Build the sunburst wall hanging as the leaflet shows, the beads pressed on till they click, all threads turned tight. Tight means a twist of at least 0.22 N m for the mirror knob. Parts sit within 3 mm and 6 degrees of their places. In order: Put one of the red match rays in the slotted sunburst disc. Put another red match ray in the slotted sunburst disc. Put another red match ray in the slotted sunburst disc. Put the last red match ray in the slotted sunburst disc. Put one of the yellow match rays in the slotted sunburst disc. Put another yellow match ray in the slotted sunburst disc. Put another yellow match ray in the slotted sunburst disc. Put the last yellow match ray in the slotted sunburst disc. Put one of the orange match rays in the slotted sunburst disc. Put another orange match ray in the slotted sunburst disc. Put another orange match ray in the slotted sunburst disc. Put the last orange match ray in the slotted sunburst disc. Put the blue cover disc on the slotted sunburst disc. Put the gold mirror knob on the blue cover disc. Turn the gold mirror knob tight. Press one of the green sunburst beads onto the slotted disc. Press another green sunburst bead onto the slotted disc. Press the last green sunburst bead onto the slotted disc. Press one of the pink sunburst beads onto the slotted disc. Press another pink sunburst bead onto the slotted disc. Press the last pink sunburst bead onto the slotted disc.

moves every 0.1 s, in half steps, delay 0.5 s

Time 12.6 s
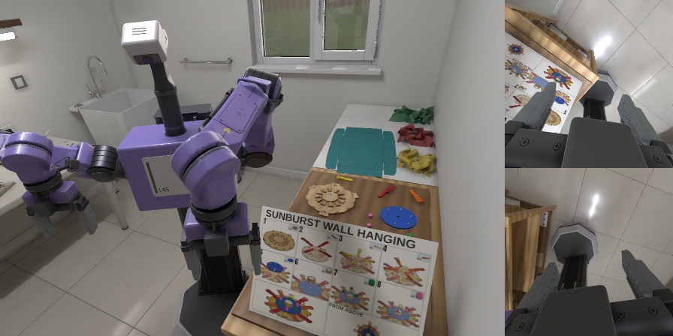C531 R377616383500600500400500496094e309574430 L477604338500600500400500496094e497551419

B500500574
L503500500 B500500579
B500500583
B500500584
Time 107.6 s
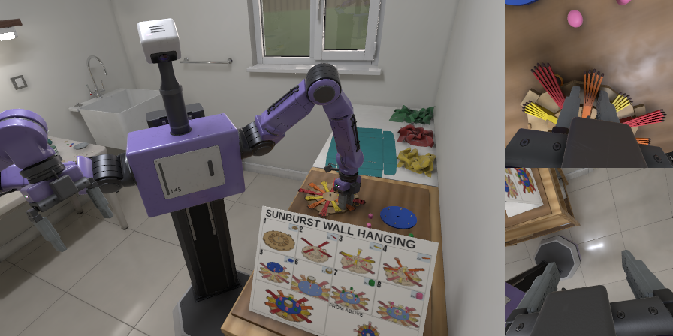C531 R403598362526595484448500415094e319584401 L572691478500600500416500446028e541561456

L557488410500460500500e479530425
L570496389500452500500e483542424
L579500375500446500500e488552425
L580500368500442500500e492558429
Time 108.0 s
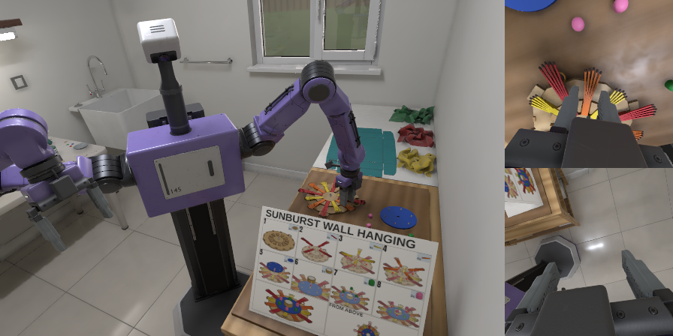C531 R403598362526595484448500415094e319584401 L573684476500600500418500443031e535559451

L580500365499440499500e496560436
L580500365499440499500e502564445
L583502365499440499500e509566455
L581504369499442499500e516570465
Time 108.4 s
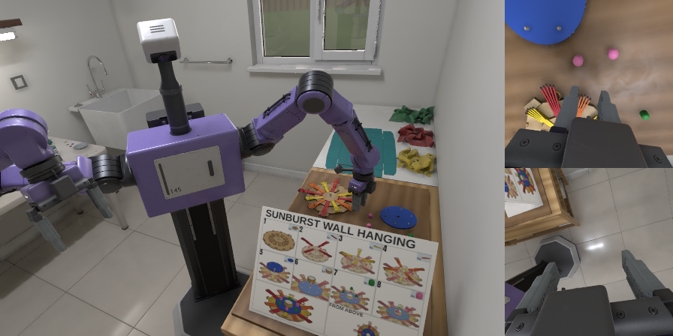C531 R403598362526595484448500415094e319584401 L583683461500600501433500426031e532564439

L573514380499448499500e521572473
L563522399499456499500e527572482
L547526425497466500500e524560490
L533522451497476500500
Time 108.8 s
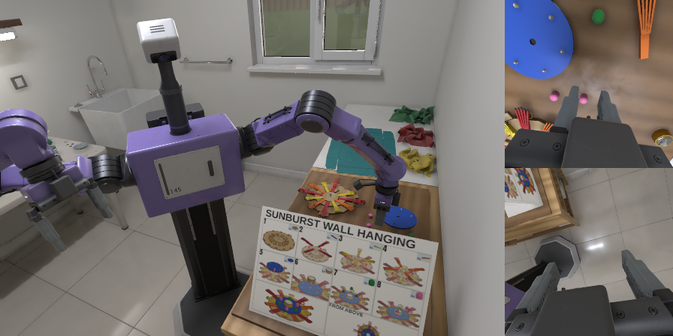C531 R403598362526595484448500415094e319584401 L595683440500600501459501409031e532574430

L520514472
hold
hold
hold
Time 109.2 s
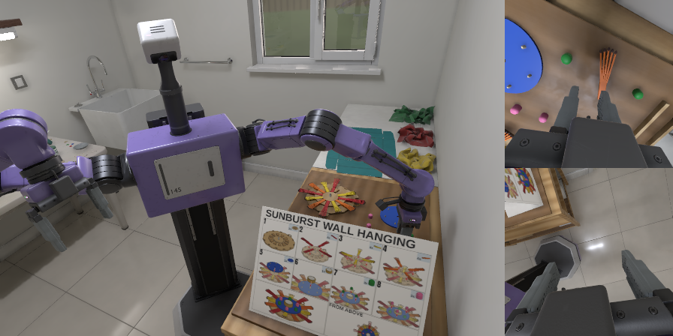C531 R403599362526595484448500415094e319584401 L605685423500600501483501402031e535585426

hold
L501512501
L501524501
L501534501
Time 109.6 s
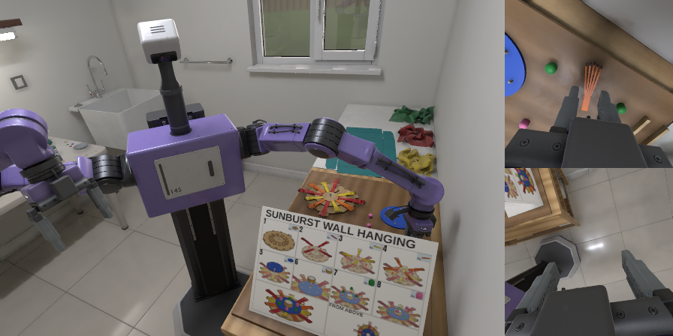C531 R403598362526595484448500415094e319584401 L608687419500600500489500401031e537588426

L500536500501500499500
L500528500
L500518500500500500469
hold
hold
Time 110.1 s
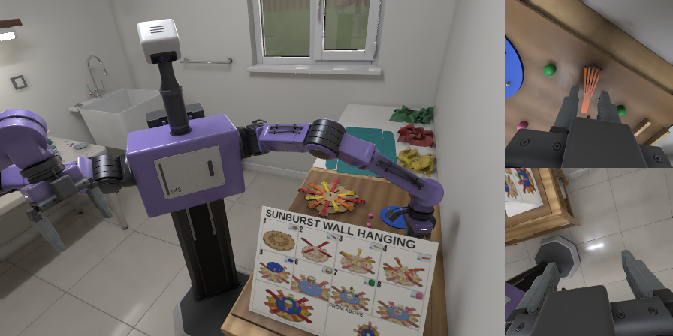C531 R403598362526595484448500415094e319584401 L608690420500600500489500401031e538590426

hold
hold
hold
L500490500
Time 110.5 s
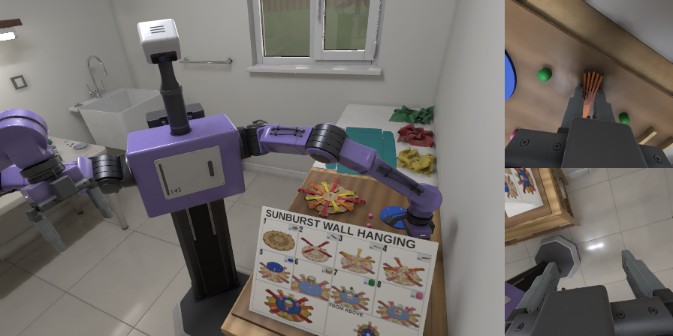C531 R403598362526595484448500415094e319584401 L608693419500600500488500401017e538592426

L500474503
L497448511500496500500
L490432527500492500500
L480438551500486500500e476444504
L468458579500482500500
L457480613500474500500
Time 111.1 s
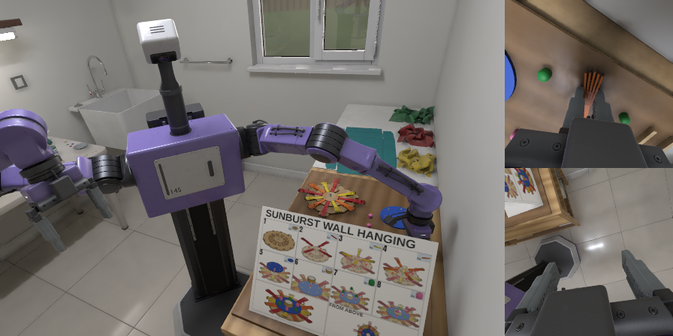C531 R403599362526595484448500415094e319584401 L608692419500600500488500401016e538591426

L448492638500468500500
L441496657501464501500e497452528
L437498664501462501500e504458533
L437498666501460501500e510464538
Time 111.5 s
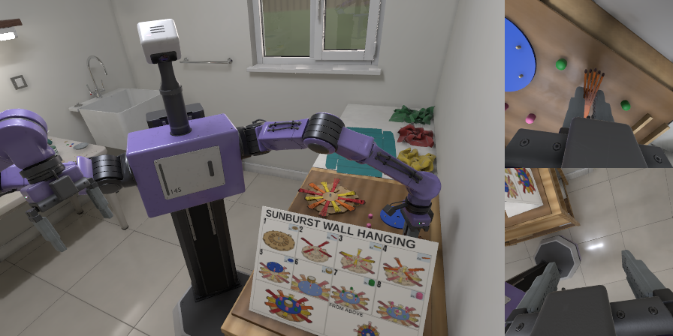C531 R403598362526595484448500415094e319584401 L606684424500600500493500400016e536585427

L437500666501460501500e518468547
L437500666501460501500e524472552
L437500666500460500500e531478557
L435502668500460500500
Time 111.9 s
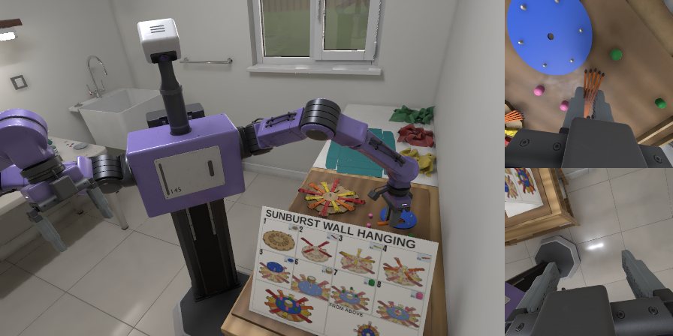C531 R403598362526595484448500415094e319584401 L598682448500600499512499401016e534575431

L437506664501460499500
L441516648503466500500
L450524626503470500500
L463528593501478501500e539518551
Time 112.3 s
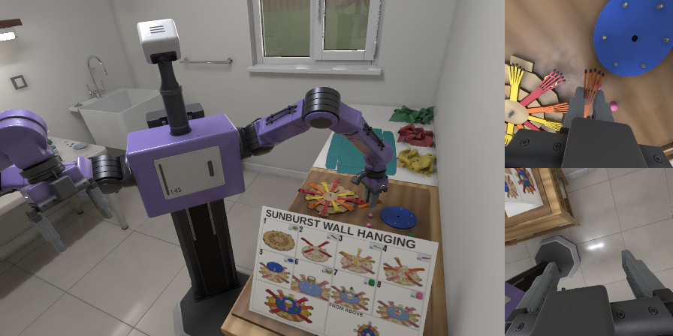C531 R403598362526595484448500415094e319584401 L589682473500600499532499405016e538570439

L476524563501484501500
L486516537
hold
hold
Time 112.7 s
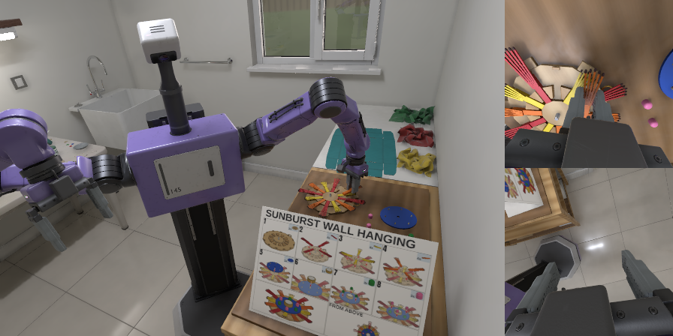C531 R403598362527595484448500415094e319584401 L580684497500600500550499413016e545569450

hold
hold
hold
L501508501500498500500
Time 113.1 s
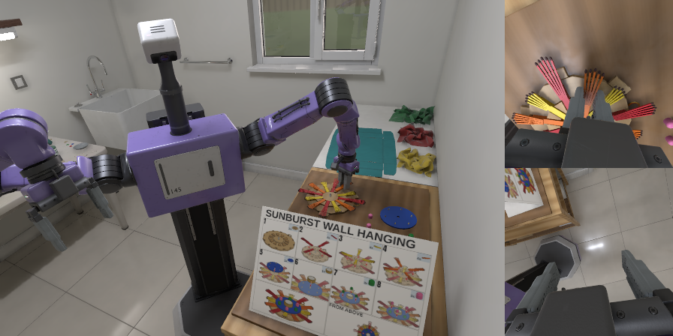C531 R403598362526595484448500415094e319584401 L577687505500600500556500417016e548571455

L504516501500496500500
L504520501
L503518500
L499510499
L494506497
L493504496
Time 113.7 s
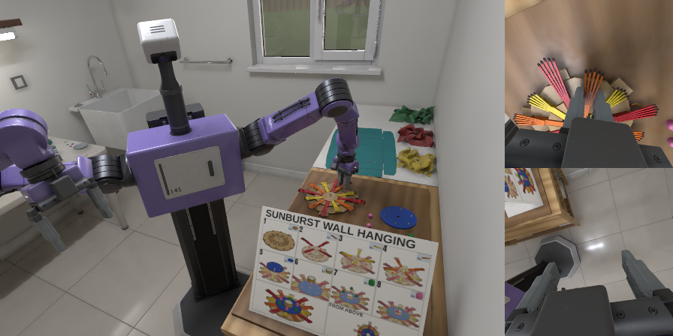C531 R403598362526595484448500415094e319584401 L577688506500600500556500417016e549572455

L494506497
L499506499
L499506499500500500511
L500504500
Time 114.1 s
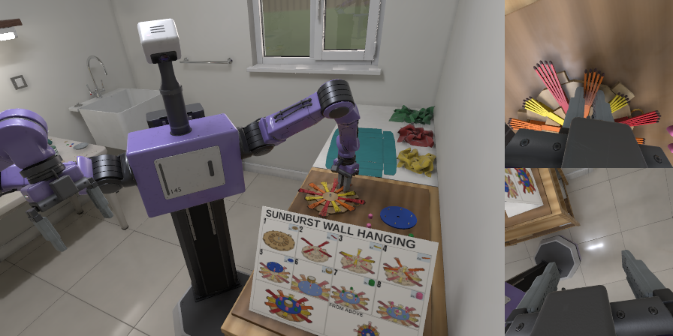C531 R403598362526595484448500415094e319584401 L577690506500600500557500418016e550573456

hold
hold
L501500501
hold
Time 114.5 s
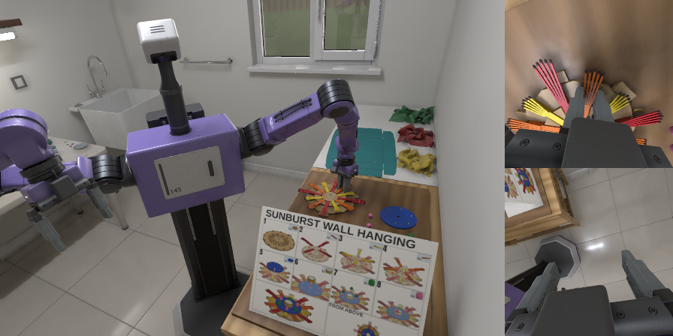C531 R403598362526595484448500415094e319584401 L577691505500600500557500418016e550573456

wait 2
L500486500
L501472499
L507456490500498500500
L514450477500496500540
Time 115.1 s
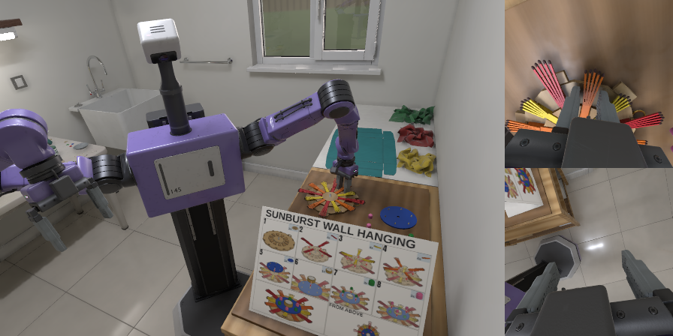C531 R403598362526595484448500415094e319584401 L577691505500600500557500418027e550573456

L530458456500492500540
L547472434500488500540e476500453
L568488407500482500534e481512446
L584496386499478501500e485522445
L594500370499474501500e486530443
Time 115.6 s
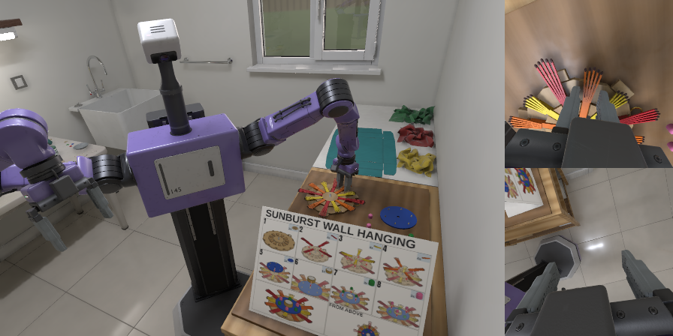C531 R403598362526595484448500415094e319584401 L577688505500600500558500418027e549572455

L597500365500474500500e490536448
L597500362499474499500e493540453
L596502363499474499500e497542460
L587508377499476499500e504546470
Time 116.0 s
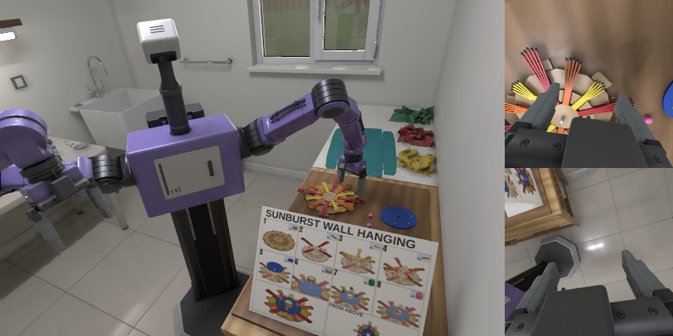C531 R403598362526595484448500415094e319584401 L585683495500600501563500423094e544571446

L576514394499478499500e510546479
L557518421499484499500
L540518447499488499500
L521512470
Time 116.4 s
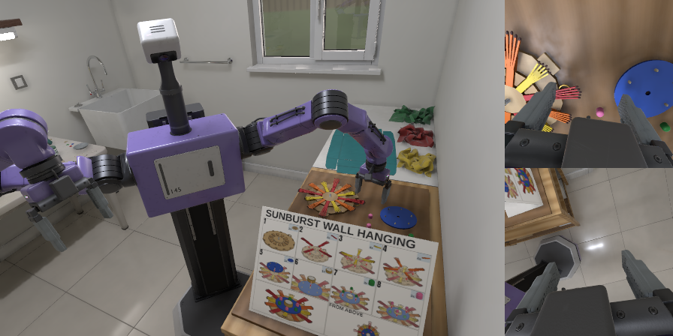C531 R403598362526595484448500415094e319584401 L599683474500600501573501432094e543577439

hold
hold
hold
hold
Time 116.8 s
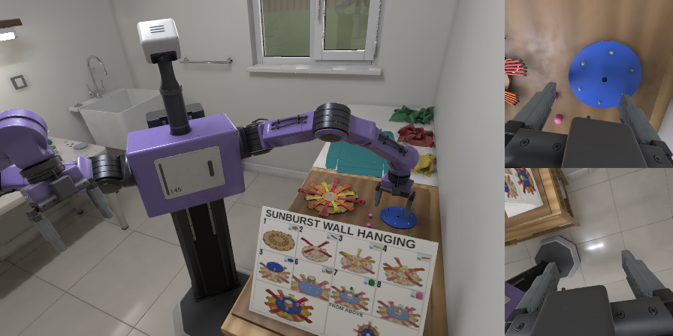C531 R403598362526595484448500415094e319584401 L610685458500600501580500440094e544584436

L503512500
L503524500
L501536501
L500536500
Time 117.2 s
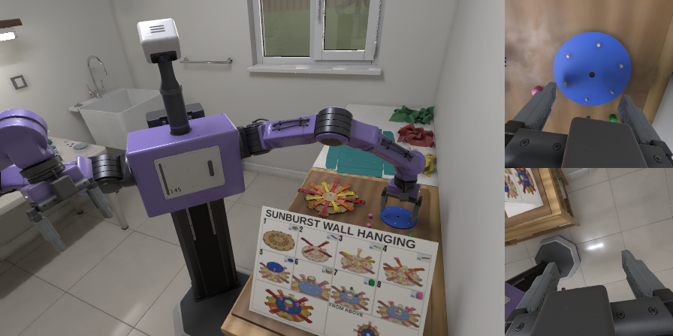C531 R403598362526595484448500415094e319584401 L612686455500600500581500442094e545585436

L500528500
L500518500500500500460
L500508500500500500460
L500504500500500500460
L500502500500500500490
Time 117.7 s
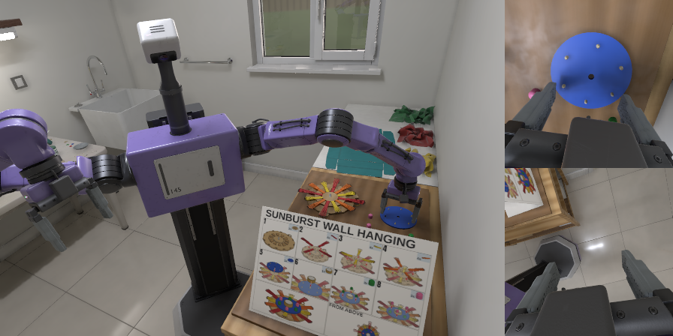C531 R403598362526595484448500415094e319584401 L613689455500600500581500442094e546587436

L500502500500500500490
L500502500500500500490
hold
hold
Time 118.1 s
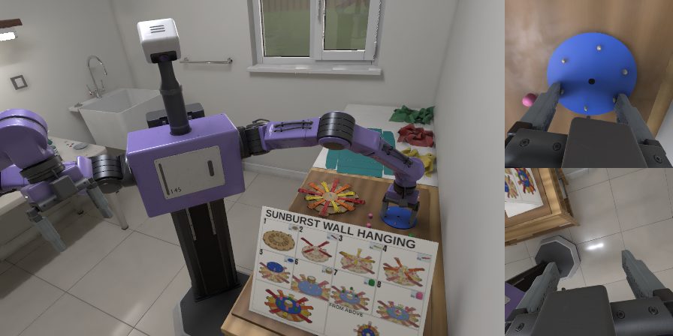C531 R403598362526595484448500415094e319584401 L613692455500600500581500442083e547588436

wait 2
L500490500
L499474501
L491448506500494500500e480466494
L477432514500486500500e472454491
L456436529500470500500e463448488
L433452543500454500500e460448488
L408474563500434500500e460452488
L388488580500420500500e460454491
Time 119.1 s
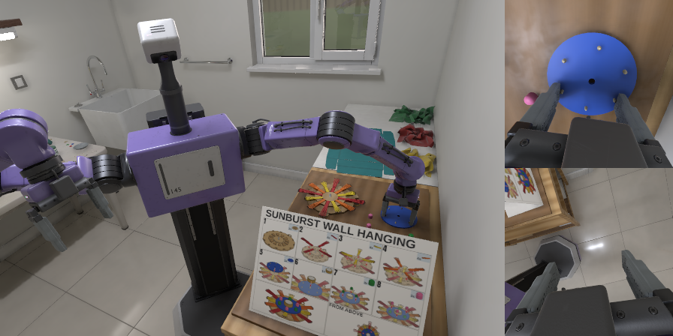C531 R403598362526595484448500415094e319584401 L612689455500600500582500442083e546586436

L372496590501410501500e462458493
L365498594500406503500e469458503
L362498594500404503500e475462506
L366500593500404500500e482468513
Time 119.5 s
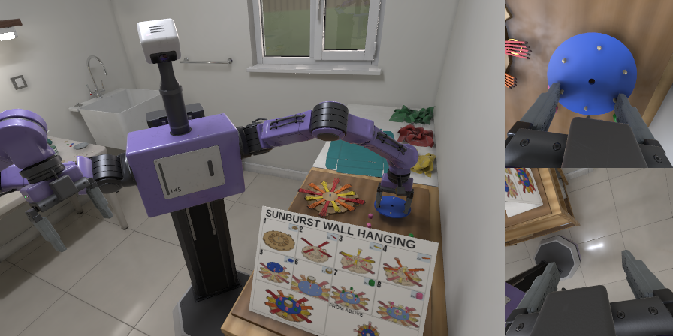C531 R403599362526595484448500415094e319584401 L604681461501600500592499460083e540578434

L379508583501414501500e493476516
L396514571501426501500e504486518
L422518552501444501500
L446518536501462501500
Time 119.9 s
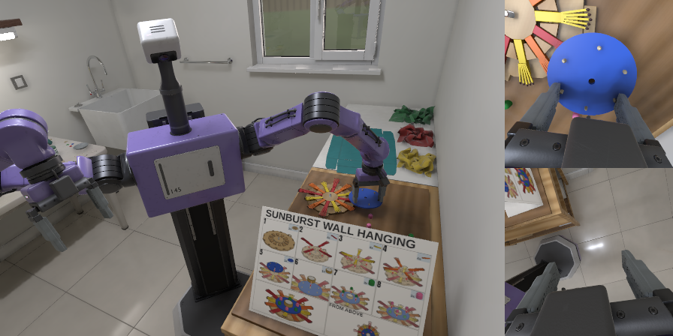C531 R403599362526595484448500415094e319584401 L585680475500600500600500508083e535572434

L469512520500478500500
L484506510500490500500
L493502504
hold
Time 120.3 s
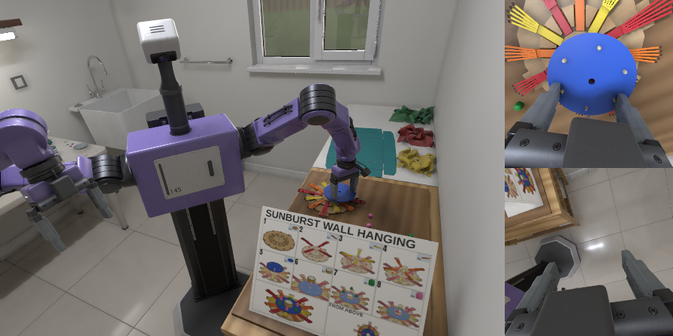C531 R403598362526595484448500415094e319584401 L568682487500600500588500548083e534568437

hold
hold
L500504500
L500508500
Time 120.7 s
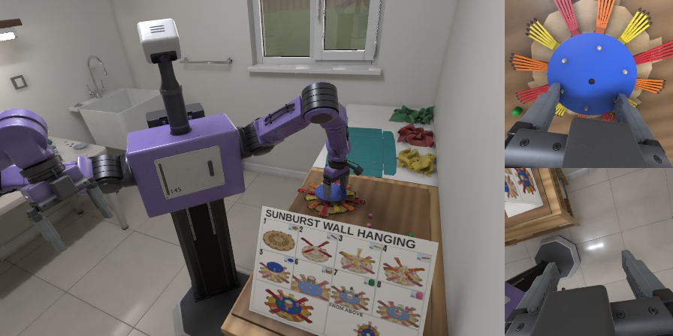C531 R403598362526595484448500415094e319584401 L564683490500600500583500556083e535568438

L500512500
L500514500
L500516500
L500516500
L500514500
L500512500
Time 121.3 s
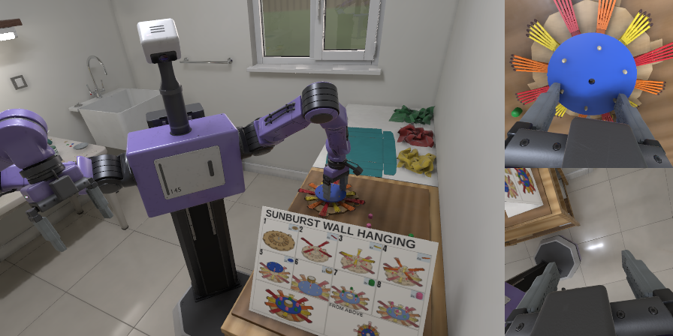C531 R403598362526595484448500415094e319584401 L564684490500600500583500556083e536569439

L500508500
L500506500500500500511
hold
hold
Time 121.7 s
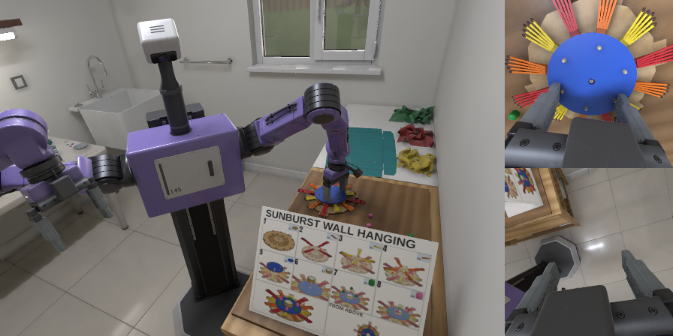C531 R403598362526595484448500415094e319584401 L564686490500600500583500556083e538570440

hold
hold
hold
L500486500
